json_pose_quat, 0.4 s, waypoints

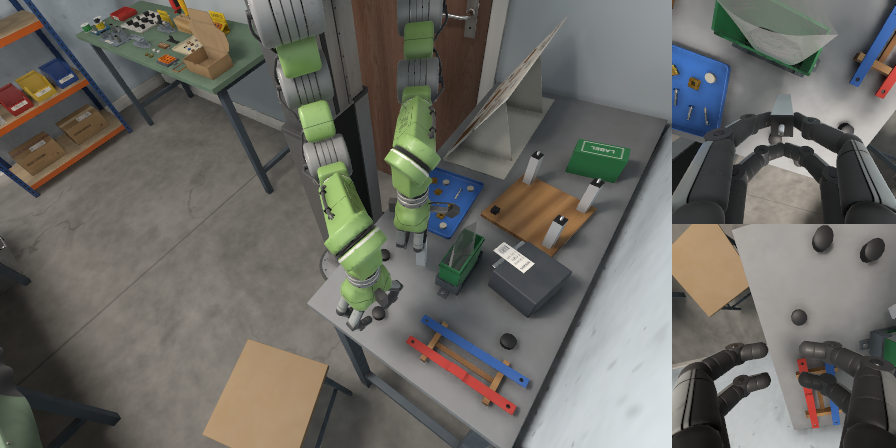R 361 -403 127, -1 0 -100, 17 99 0, 30, tips 18 -23 131, 18 23 131, -18 23 131, -18 -23 130. L 336 -214 127, 1 0 -100, 39 -92 1, 14, tips 19 13 145, 18 -17 145, -18 -4 141, -18 5 141. Base. Camera 601 -597 817, -51 36 -78, 74 65 -18
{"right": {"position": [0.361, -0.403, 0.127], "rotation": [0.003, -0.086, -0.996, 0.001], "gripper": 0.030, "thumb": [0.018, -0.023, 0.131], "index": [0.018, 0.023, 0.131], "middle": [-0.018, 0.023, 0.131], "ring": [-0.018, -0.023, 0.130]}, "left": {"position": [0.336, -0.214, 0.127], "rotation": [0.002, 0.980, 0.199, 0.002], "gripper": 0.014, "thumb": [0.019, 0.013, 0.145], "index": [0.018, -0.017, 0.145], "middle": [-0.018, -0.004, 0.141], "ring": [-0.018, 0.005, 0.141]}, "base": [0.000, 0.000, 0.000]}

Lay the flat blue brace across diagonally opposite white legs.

{"right": {"position": [0.444, -0.343, 0.116], "rotation": [-0.001, -0.015, -1.000, 0.001], "thumb": [0.018, -0.024, 0.130], "middle": [-0.018, 0.023, 0.130], "ring": [-0.018, -0.022, 0.130]}, "left": {"position": [0.335, -0.111, 0.140], "rotation": [-0.003, 0.925, 0.380, 0.000], "gripper": 0.000, "thumb": [0.019, -0.025, 0.116], "index": [0.018, 0.038, 0.097], "middle": [-0.018, 0.038, 0.104], "ring": [-0.018, -0.037, 0.105]}}
